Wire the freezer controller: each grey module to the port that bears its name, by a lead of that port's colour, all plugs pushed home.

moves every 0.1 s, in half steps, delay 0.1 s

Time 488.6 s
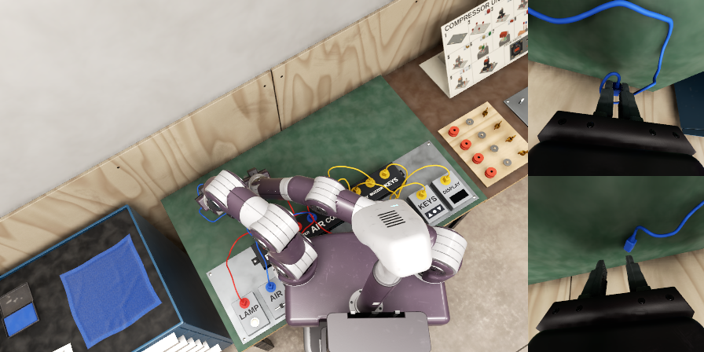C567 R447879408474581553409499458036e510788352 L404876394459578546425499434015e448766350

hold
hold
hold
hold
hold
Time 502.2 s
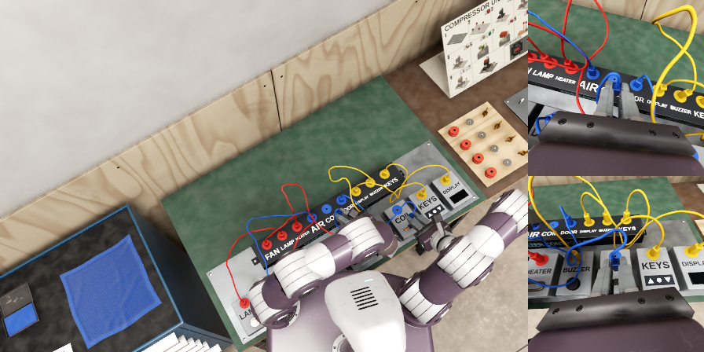C567 R578867360459557571585496553015e616769330 L522864365448559562578503563015e528768316

R497506495497504504500
hold
hold
hold
hold
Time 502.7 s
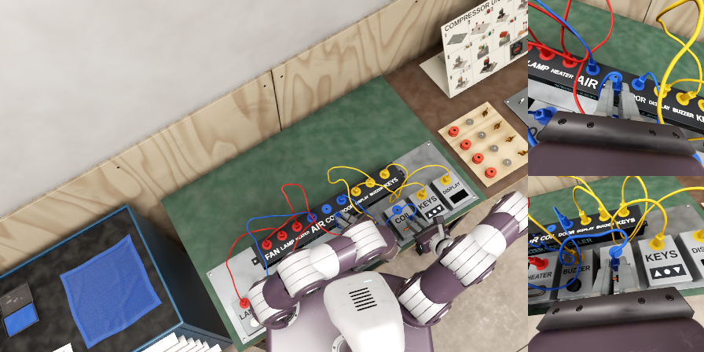C567 R578869359459557571587500550015e617770330 L521866365448557563577500564015e529769316

R497498499
R497498499
L497500499
hold
hold
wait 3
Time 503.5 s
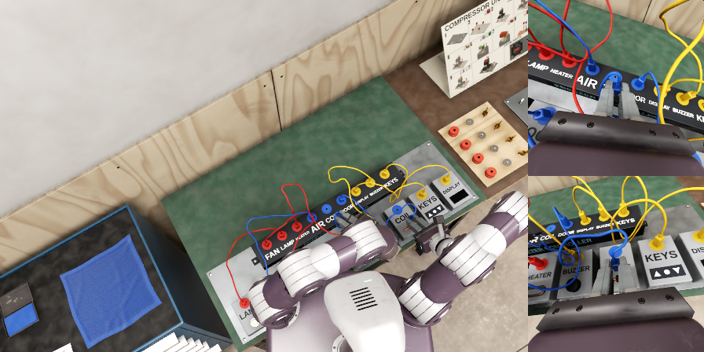C567 R578869360459557571587500550015e617770330 L521866365448557563577500564015e529770316

R496498500 L496498497
L494498497
R495498498
hold
hold
R488500516497500499500 L485502515
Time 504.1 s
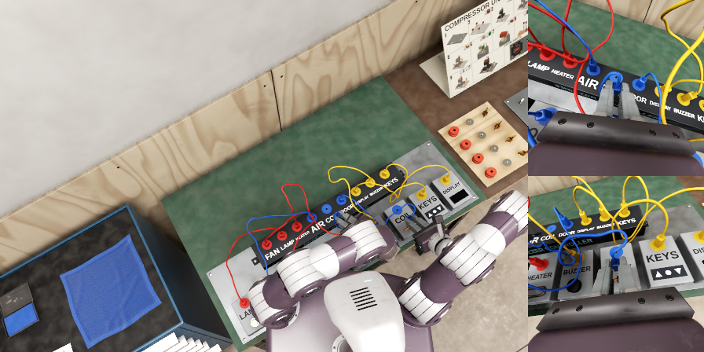C567 R578869360459557571587500550015e616770330 L521866365448557563577500564015e529769316

R476502536496500497500 L471508531
R468504547495500496500 L464514542
R468504547495500496500 L464516542
R477506533496500497500 L472516529
R485510519 L483514516
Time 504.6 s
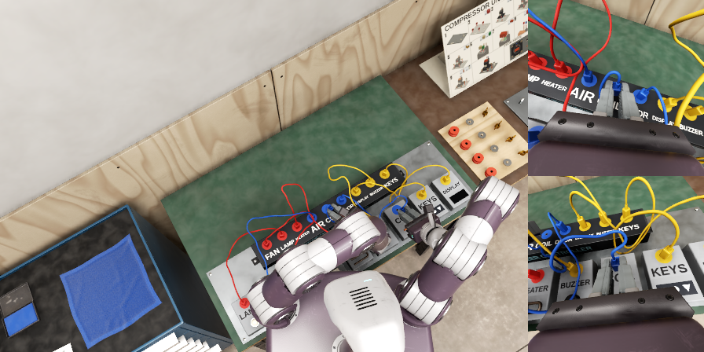C567 R572871370460561568586500551015e603768342 L514870374447558562577500564015e525772323

R493512504499500498500 L493510504
R499512498 L497510499
R499510498 L497512499
R497510499 L497510499
R497510499 L497510499
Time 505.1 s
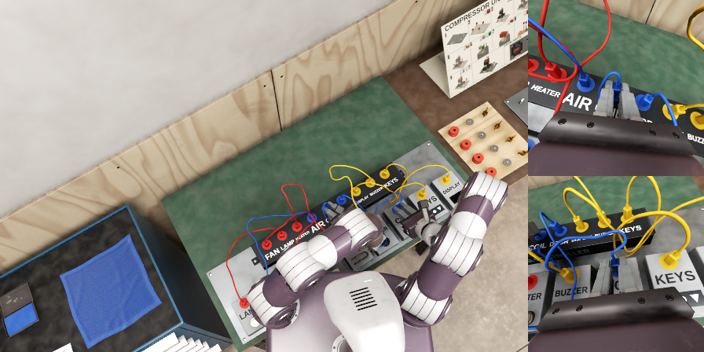C567 R571874371460562568586500550015e602771344 L513872375447557563577500564015e525775325

R497512499 L497514499
hold
L496508497
hold
hold
R498512501 L497512499
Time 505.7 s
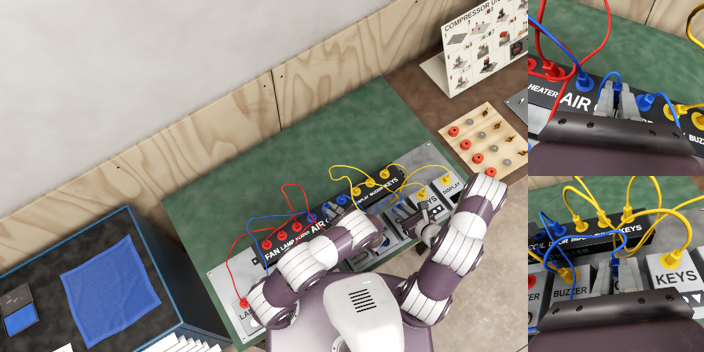C567 R571874371460561569586499550015e603772344 L512873375447556564577499564015e525776325

R496518502 L496516500
R496522505 L495522503
R494522506 L493524504
R496520505 L495518503
R496520502495500498500 L496518502
